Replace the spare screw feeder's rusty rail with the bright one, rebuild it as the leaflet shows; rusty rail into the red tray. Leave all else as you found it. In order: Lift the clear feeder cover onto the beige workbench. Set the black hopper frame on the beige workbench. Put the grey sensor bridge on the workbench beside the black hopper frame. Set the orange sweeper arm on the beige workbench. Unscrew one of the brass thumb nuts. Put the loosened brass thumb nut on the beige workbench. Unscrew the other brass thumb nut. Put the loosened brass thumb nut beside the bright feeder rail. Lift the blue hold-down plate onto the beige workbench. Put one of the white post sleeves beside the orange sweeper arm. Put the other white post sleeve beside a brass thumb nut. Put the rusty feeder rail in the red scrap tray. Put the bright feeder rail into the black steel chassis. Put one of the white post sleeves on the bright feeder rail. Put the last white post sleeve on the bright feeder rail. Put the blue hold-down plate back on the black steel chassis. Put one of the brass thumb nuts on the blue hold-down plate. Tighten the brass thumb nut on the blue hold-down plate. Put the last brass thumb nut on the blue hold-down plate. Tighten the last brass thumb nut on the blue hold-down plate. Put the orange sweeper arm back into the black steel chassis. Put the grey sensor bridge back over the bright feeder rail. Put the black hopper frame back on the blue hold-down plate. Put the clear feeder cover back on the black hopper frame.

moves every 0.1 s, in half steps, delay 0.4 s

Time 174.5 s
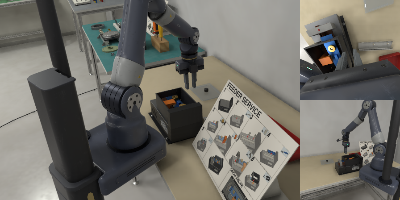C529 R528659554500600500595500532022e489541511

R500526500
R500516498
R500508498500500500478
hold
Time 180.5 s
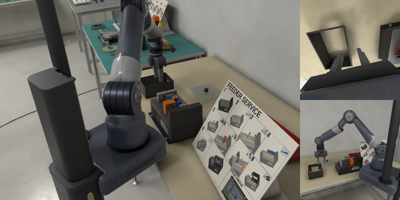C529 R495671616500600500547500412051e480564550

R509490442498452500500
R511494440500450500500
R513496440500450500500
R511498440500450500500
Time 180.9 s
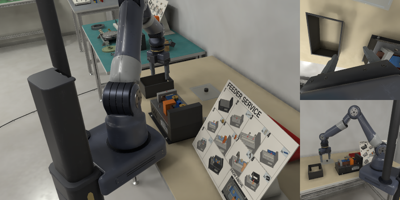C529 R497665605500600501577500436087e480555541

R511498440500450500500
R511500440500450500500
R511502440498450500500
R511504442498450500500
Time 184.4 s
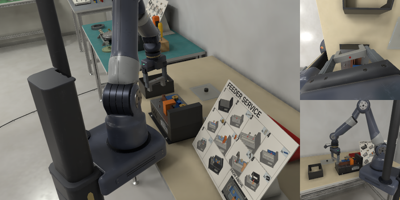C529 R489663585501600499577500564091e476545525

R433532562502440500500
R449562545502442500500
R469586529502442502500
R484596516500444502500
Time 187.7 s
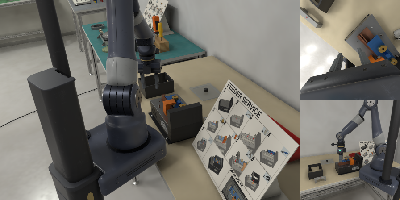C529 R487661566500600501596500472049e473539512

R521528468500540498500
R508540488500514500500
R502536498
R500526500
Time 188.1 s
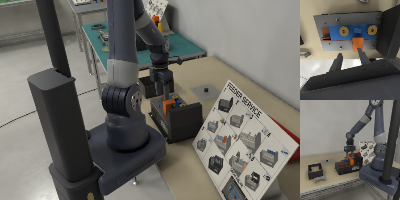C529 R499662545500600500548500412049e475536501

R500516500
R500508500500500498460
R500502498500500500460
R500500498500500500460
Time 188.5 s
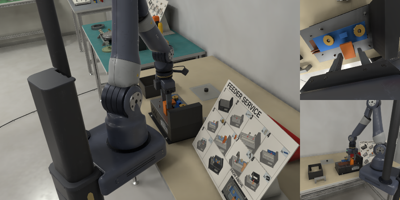C529 R502669541500600500531500405049e479538506

R502500500500500500465
hold
hold
hold
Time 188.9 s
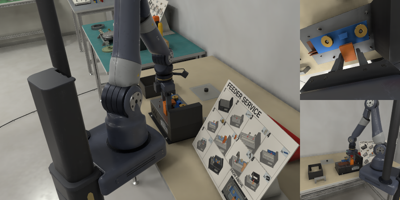C529 R502672541500600500532500405035e481539508

hold
R500480498
R500460500
R498452502
R492454512
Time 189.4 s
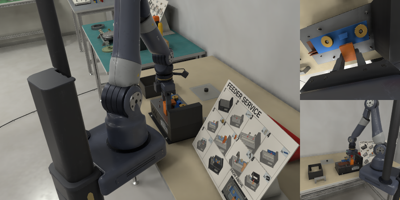C529 R502672541500600500532500405033e481539508

R479468542
R466488573
R452498595
R446500607
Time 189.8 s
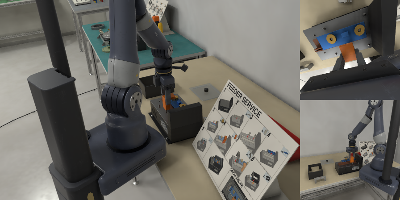C529 R501664542500600500532500405033e476536502

R445502611
R444510607
R448532603
R454558591
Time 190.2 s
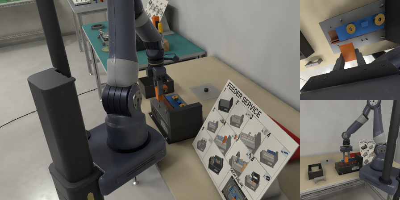C529 R493661559501600499532499405033e474537507

R468584567
R481594540
R490582518
R496562504
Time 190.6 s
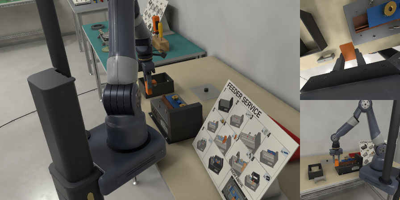C529 R481666582500600499532499405033e472543524

R500544500
R502532498
R502516498
hold
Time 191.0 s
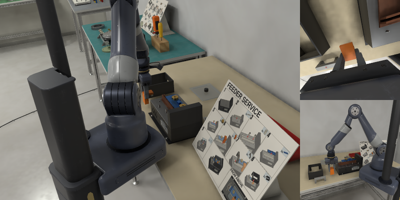C529 R477684590500600499532499405033e472555542

hold
R502504498500500500510
R502500498500500500509
R502498496
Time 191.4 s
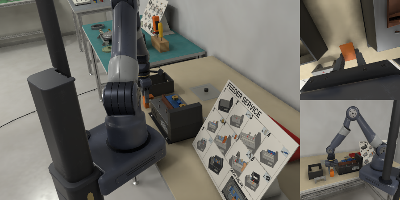C529 R477688591500600500532500405033e472558546

R500492496
R500474498
R500452498500502500500
R502442496500516500500
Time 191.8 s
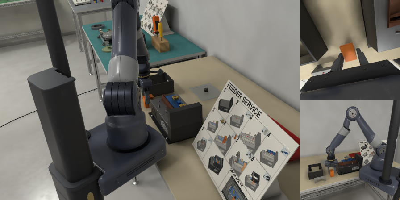C529 R477689591500600500532500405042e472559546

R506440494500534500500
R516434484500562500500
R529426469500590500494
R547440451500602500500
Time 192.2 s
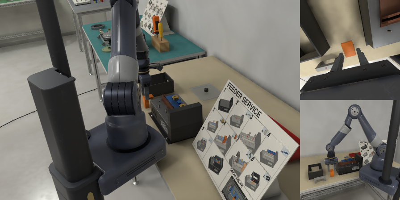C529 R477682590500600500529500404042e472555543

R561456437500610500500
R568474428500610500500
R568488426500608500500
R572498426500610500500
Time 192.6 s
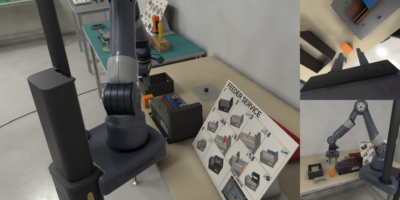C529 R482667586500600500476500403038e472547531

R570502428500606500500
R564506433500600500500
R553510445498582498500
R539518459498562498500
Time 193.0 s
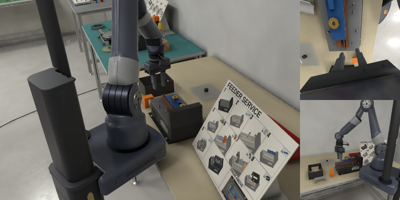C529 R497662571500600500412500453036e477541519

R521524478500538500500
R510526490500518500500
R504522496
R500514498
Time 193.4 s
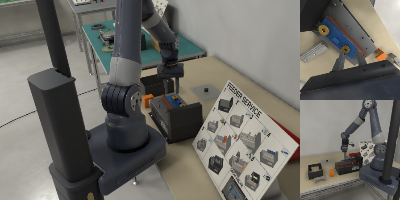C529 R510664558500600500402500521036e482540512

R500508498500498498464
hold
R500500500500500500500
hold
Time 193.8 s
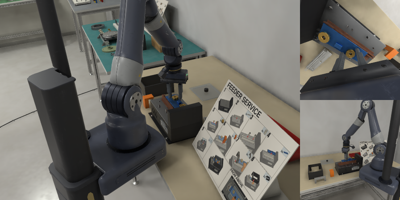C529 R512669556500600500406500534036e485542515

hold
hold
R502498498500450500500
R502498498500400500500
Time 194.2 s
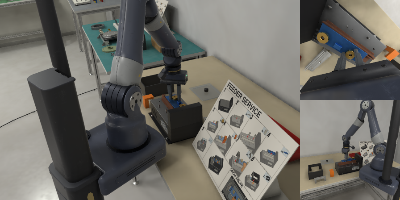C529 R511670556500600500406500533027e486542516

R502498498500384500500
R500498498500382500500
R500498498500382500500
R500498498500382500500
R500498498500382500500
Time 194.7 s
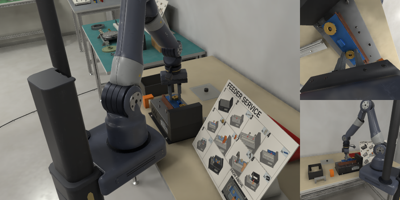C529 R512670556500600500401500487027e486542516

R500498498500384500500
R500498498500386500500
R500498498500384500500
R500498496500384500500
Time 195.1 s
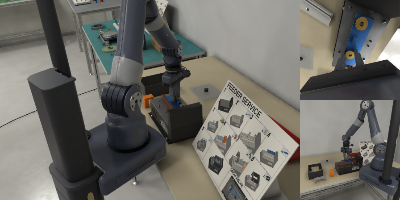C529 R512670556500600500449500414027e486542515

R500498496500382500500
R500498496500384500500
R500498496500384500500
R500498496500382500500
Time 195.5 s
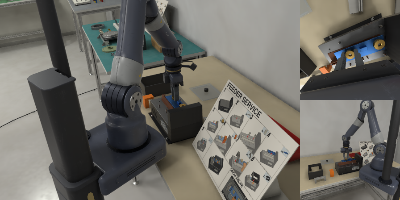C529 R512670556500600500535500406027e486542516

R500498496500384500500
R500498496500382500500
R500498496500382500500
R502498496500384500500
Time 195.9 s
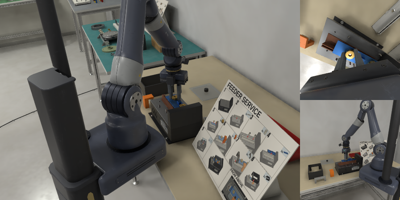C529 R512670556500600500595500468027e486542516

R502498496500384500500
R502498496500382500500
R502498496500384500500
R502498496500386500500
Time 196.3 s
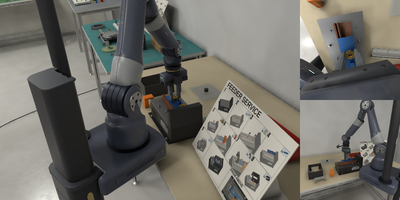C529 R511670556500600500585500553027e486542516

R502498496500382500500
R502498496500384500500
R502498498500392500500
R502498498500434500500
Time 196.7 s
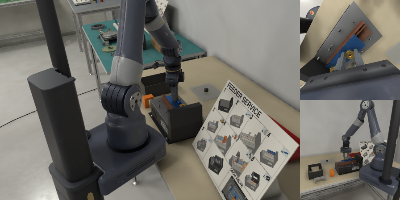C529 R511670556500600500511500599027e486542516

hold
R502498498500496500500
hold
hold
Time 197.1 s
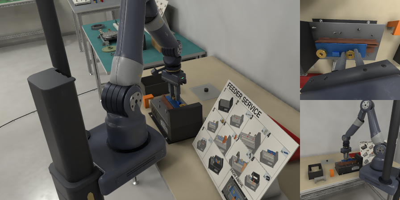C529 R511670556500600500435500576027e486542515

R502498498500502500510
R502498498500502500508
hold
hold
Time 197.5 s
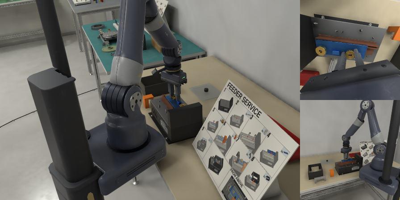C529 R511670556500600500432500573027e486542515

R500500498500508500500
R500500498500550500500
R500498498502594500500
R500498498502612500500
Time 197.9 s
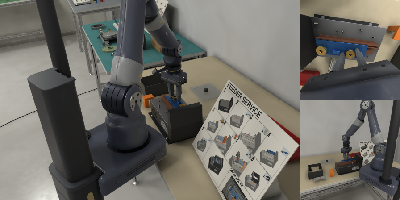C529 R512670556500600500432500573035e486542515

R500500498500616500500
R500500500500616500500
R500498500500618500500
R500498498500618500500
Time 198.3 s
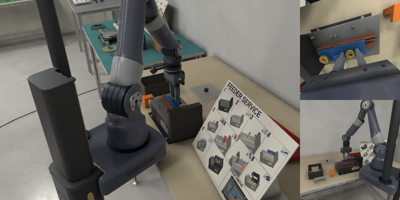C529 R512669556500600500474500597035e485542515

R500500498500618500500
R500500498500614500500
R500500498500618502500
R500498498500618500500
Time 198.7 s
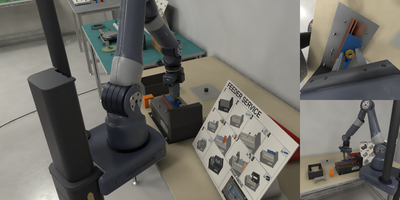C529 R512669556500600500559500580035e485542515

R500498500500618500500
R500498500502618500500
R502500498502618500500
R500500498500616500500
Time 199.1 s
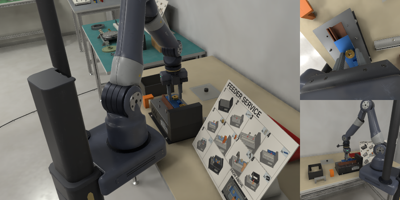C529 R512670555500600500600500505035e486542515

R500500498500616500500
R500500498500618500500
R500498498500616500500
R500498500502616500500
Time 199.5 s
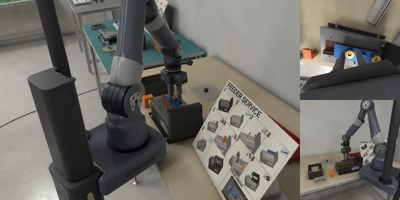C529 R512670556500600500567500426035e485542515

R500500500502616500500
R500500498500618500500
R500498498500618500500
R500498498502618500500
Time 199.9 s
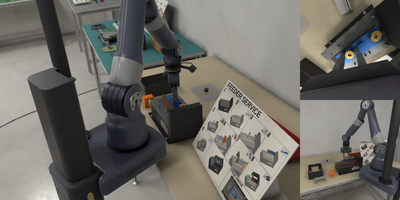C529 R512669556500600500484500401035e485542515

R500500498502606500465
R500500498500566500500
R500500498500524500500
hold
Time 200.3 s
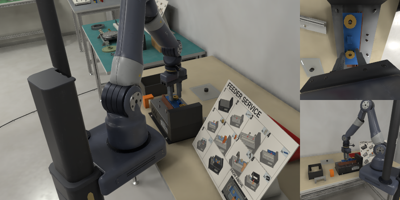C529 R512669556500600500413500451035e485542515

R500498500500492500500
R500498500500450500500
R500498500500406500500
R500498498500388500500
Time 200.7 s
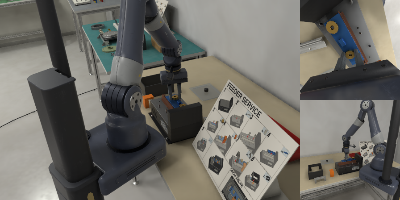C529 R512670556500600500400500490027e485542515

R500498498500384500500
R500498498500382500500
R500498498500382500500
R498498498500382500500
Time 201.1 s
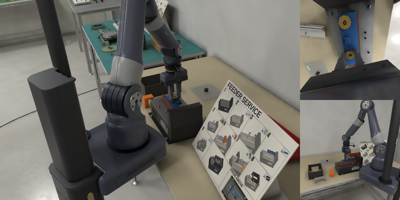C529 R512670556500600500416500446027e485542515

R498498498500380500500
R498498496500380500500
R498498496500382500500
R498498496500382500500
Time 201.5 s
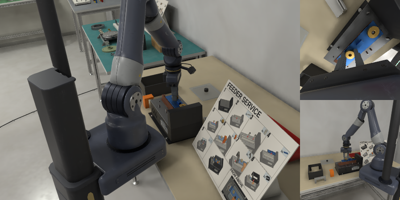C529 R512670556500600500489500401027e486542515

R500498496500384500500
R500498496500384500500
R500498494500382498500
R500498494500380498500
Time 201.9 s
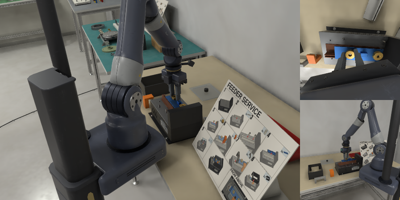C529 R512669556500600500571500430027e486542515

R500498494500384500500
R502498494498386498500
R502498494500384498500
R502498496500384498500
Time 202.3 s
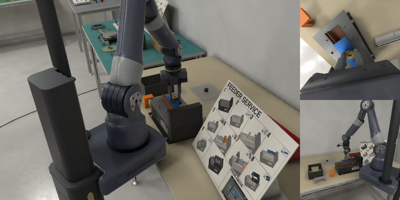C529 R511669556500600501599500513027e485542515

R502498496500384498500
R502498496500382498500
R504498496500384498500
R504498496500384498500
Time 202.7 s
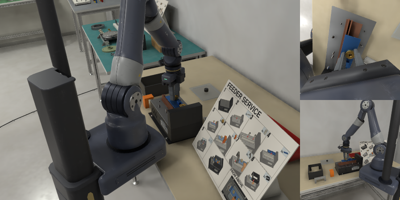C529 R511669556499600500553500585027e485542515

R504498498500390498500
R502498498500434498500
R502498498500476500500
hold
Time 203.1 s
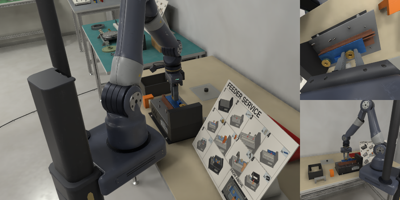C529 R511669556500600500467500594027e485542515

hold
R502498498500502500510
R502498498500502500508
hold
